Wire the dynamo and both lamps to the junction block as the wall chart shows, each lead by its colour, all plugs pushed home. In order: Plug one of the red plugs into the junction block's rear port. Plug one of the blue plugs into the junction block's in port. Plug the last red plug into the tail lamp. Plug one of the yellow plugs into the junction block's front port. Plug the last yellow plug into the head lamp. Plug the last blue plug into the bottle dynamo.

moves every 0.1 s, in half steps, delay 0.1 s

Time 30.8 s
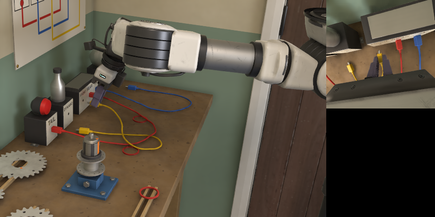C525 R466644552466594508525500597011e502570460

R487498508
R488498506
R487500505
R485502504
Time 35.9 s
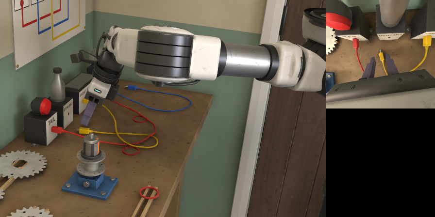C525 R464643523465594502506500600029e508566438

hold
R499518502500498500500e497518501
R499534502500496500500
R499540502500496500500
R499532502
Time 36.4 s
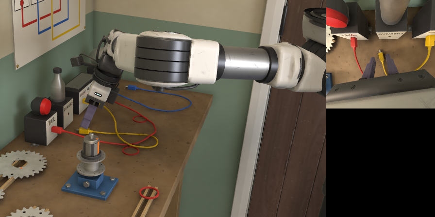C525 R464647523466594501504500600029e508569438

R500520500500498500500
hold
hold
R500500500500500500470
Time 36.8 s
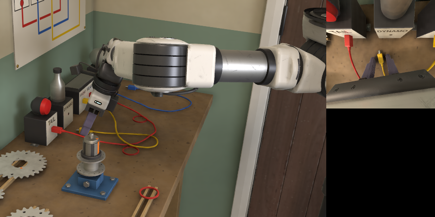C525 R464651524465594501503500600029e507571439

hold
hold
hold
hold
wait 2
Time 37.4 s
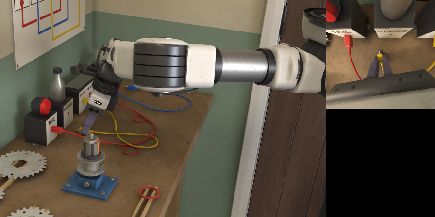C525 R464651524465594501503500600012e507571439

hold
R507470507
R512438518500502500500
R519418532500504500500
R521420546500504500500
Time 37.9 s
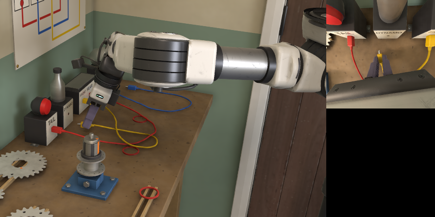C525 R465645525465594501503500600011e507568440

R523430562500504500500
R523442576500506500500
R525456588500508500500
R524468592500508500500
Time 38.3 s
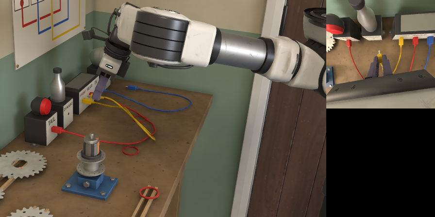C525 R470630538465594502507500600011e506560449

R521482597501508498500
R519490599501508498500
R521498600502508501500e491514586
R521502600502508501500
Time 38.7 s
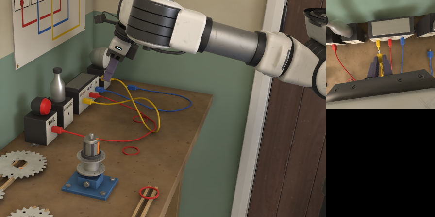C525 R474625558466594504512500599011e503559466

R518508600502508501500
R515514598500510500500
R515526595500510500500
R512538591502508501500
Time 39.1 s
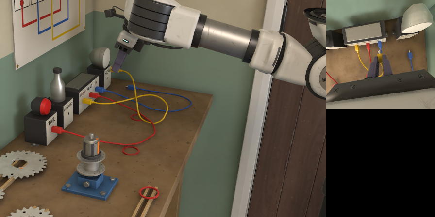C525 R478627579466594506519500598011e503562485

R506552582502506501500
R501562569502506501500
R496560548
R494552530
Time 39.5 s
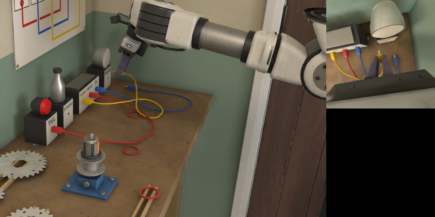C525 R479637596466594508523500597011e506569502

R495530514
R498512503500500500500
hold
hold
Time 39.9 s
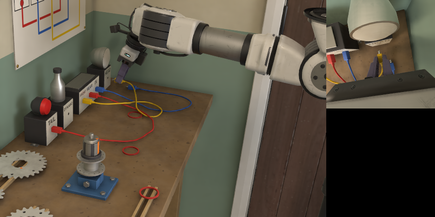C525 R479644600466594509524500597011e507574506

R495498507
R488498514
R485498514
R486500510
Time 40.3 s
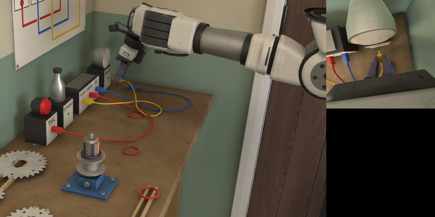C525 R477644602466594509524500597011e508574508

R487500505
R486500503
R486500503
R483500503
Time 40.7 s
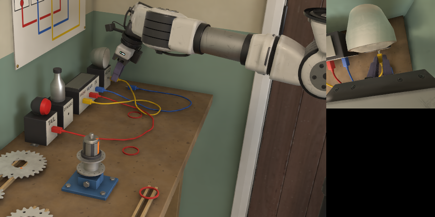C525 R475644603467594509524500597011e509575510

R481500504
R481500504
R482500502
hold
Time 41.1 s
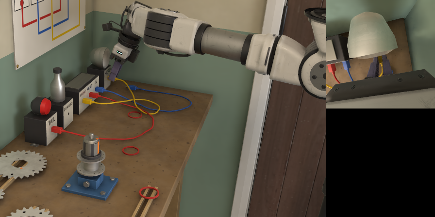C525 R473644603467594508524500597011e510575511

hold
R496500499
R501500498
R501500498501500503500
hold
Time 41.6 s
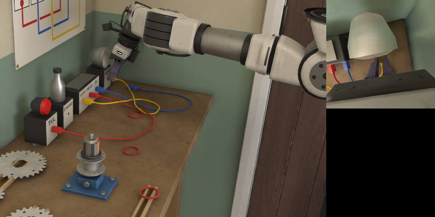C525 R473644603467594509524500597011e509575510

hold
R501498498500500500518
hold
hold
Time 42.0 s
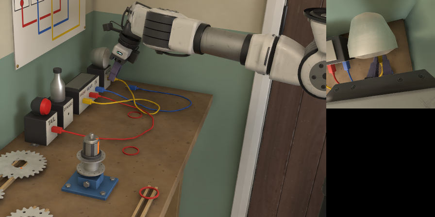C525 R473644603466594509525500597011e509575510

hold
hold
hold
hold
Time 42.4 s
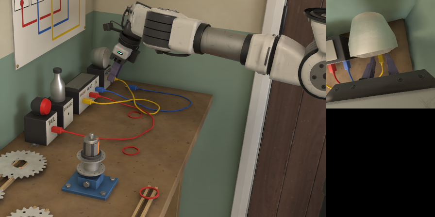C525 R473644603466594509525500597029e509575510

hold
R510484500500498500500
R527456499
R551452504499494502500
R579474509501490503500
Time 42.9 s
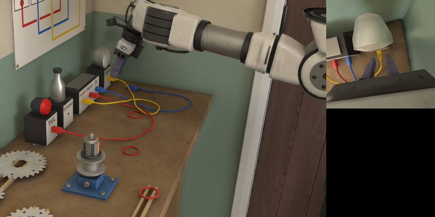C525 R476638603465593509523500597029e509572509

R580512511501490503500
R550540508501492503500
R520542502
R506524502
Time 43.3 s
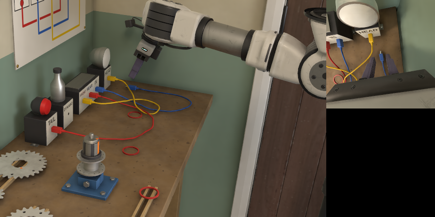C525 R489642605463593506517500599029e510570512

hold
hold
hold
R498516499
R498534499500502500500
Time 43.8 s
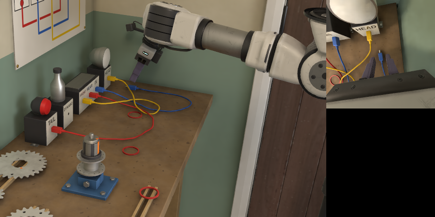C525 R490643605463593507517500599029e510572512

R498540499
R498532499500502500500
R500518500500502500500
hold
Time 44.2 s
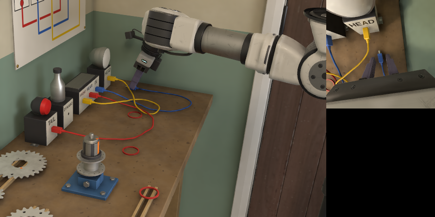C525 R489650605463593507518500598029e510575512

hold
R501500498500500500470
hold
hold
hold
